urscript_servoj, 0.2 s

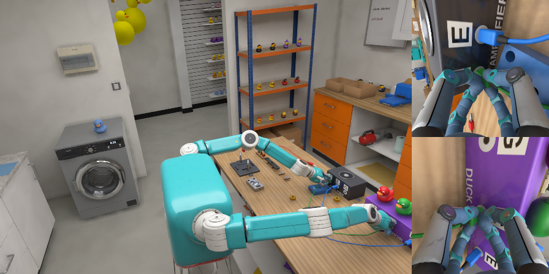R joints 92 33 -114 44 -85 19 -100, 779 -239 49, 77 11 -63, 55 -62 56, 3, tips 0 -13 121, 6 0 118, 0 4 117, -17 0 123. L joints 100 21 -123 55 -122 32 -33, 746 123 49, 82 1 -57, -34 -79 -51, 2, tips 0 14 121, 7 0 116, 0 -2 116, -17 0 122. Torso joints 419. Base. Camera -81 -905 927, 16 89 -43, 97 -22 -9
servoj([1.6004, 0.5815, -1.9876, 0.7725, -1.4891, 0.3284, -1.7421]) # right
rq_move(248) # right
set_thumb([0.000, -0.013, 0.121]) # right
set_index([0.006, 0.000, 0.118]) # right
set_middle([0.000, 0.004, 0.117]) # right
set_ring([-0.017, 0.000, 0.123]) # right
servoj([1.7459, 0.3655, -2.1384, 0.9568, -2.1377, 0.5666, -0.5703]) # left
rq_move(251) # left
set_thumb([0.000, 0.014, 0.121]) # left
set_index([0.007, 0.000, 0.116]) # left
set_middle([0.000, -0.002, 0.116]) # left
set_ring([-0.017, 0.000, 0.122]) # left
set_torso([0.419])
set_base([0.000, 0.000, 0.0000])

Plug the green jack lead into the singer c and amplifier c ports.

servoj([1.5778, 0.5615, -1.9507, 0.7149, -1.4533, 0.3312, -1.8143]) # right
rq_move(255) # right
set_thumb([0.000, 0.012, 0.103]) # right
set_index([-0.020, 0.000, 0.095]) # right
set_middle([0.000, -0.019, 0.097]) # right
set_ring([0.022, 0.000, 0.092]) # right
servoj([1.7303, 0.3487, -2.1373, 0.9038, -2.1190, 0.5507, -0.6003]) # left
rq_move(255) # left
set_thumb([0.000, -0.014, 0.098]) # left
set_index([-0.021, 0.000, 0.091]) # left
set_middle([0.000, 0.023, 0.090]) # left
set_ring([0.023, 0.000, 0.085]) # left
set_base([0.000, 0.000, 0.0007])
